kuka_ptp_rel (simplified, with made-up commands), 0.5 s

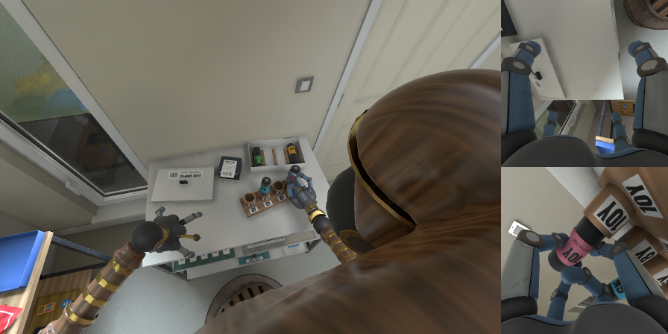R joints -17 -35 34 84 -1 34 -69, 427 -535 132, 98 -20 -4, 20 98 4, 8, tips 0 -54 180, 23 2 179, 0 -26 114, -23 2 179. L joints 64 41 -122 125 20 -84 73, 476 49 202, 30 -15 -94, -95 -7 -30, 195, tips 0 110 179, 110 0 179, 0 -110 179, -110 0 179. Torso joints 617. Base. Camera 91 -43 1050, 46 -33 -83, -58 -81 0

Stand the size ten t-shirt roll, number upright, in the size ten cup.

R: GRIP(24.3)
R: SET_thumb({thumb_x 0.0, thumb_y -20.8, thumb_z 0.1})
